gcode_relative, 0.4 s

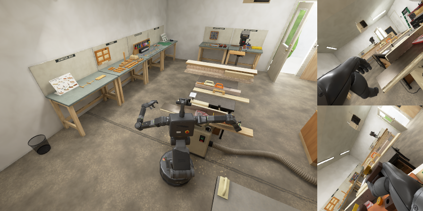R 226 -680 1001, 72 69 13, 68 -73 6, 0, tips 15 48 119, 21 51 124, 4 45 121, -13 49 122, -29 56 109. L 498 291 1012, 43 -45 -78, -54 56 -62, 58, tips 15 -10 124, 21 -83 125, 4 -83 125, -12 -84 121, -28 -85 110. Base. Camera -1240 303 2289, 80 -2 -59, -4 -100 -1

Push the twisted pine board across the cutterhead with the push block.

T1 M100 (thumb) 1.1 -0.1 0.1
